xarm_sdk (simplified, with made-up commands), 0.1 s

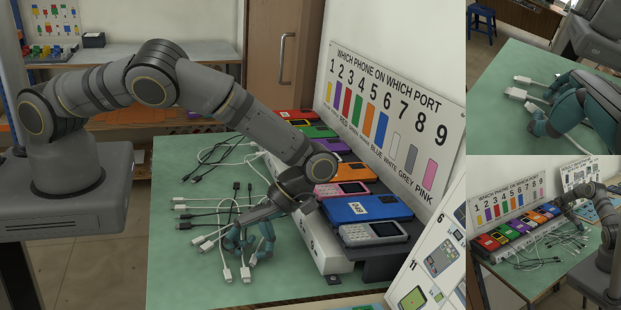R 411 -209 6, -11 -36 -93, -95 31 0, 13, tips 14 21 90, 14 58 91, 5 36 63. Base. Camera 298 -731 502, 14 88 -46, 99 -14 1
arm.set_servo_cartesian([411.0, -208.8, 5.8, -179.7, -22.0, -107.9])
arm.set_gripper_position(140)
arm.move_thumb(14.4, 21.1, 90.3)
arm.move_index(14.2, 57.6, 91.3)
arm.move_middle(5.1, 36.3, 62.6)
base.move(0.0, 0.0, 0.0)

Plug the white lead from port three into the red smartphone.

arm.set_servo_cartesian([408.2, -207.3, 3.5, -179.8, -22.0, -107.9])
arm.set_gripper_position(143)
arm.move_thumb(13.7, 20.8, 90.4)
arm.move_index(13.9, 57.7, 91.2)
arm.move_middle(5.1, 36.4, 62.8)
base.move(0.2, 0.0, 0.0)
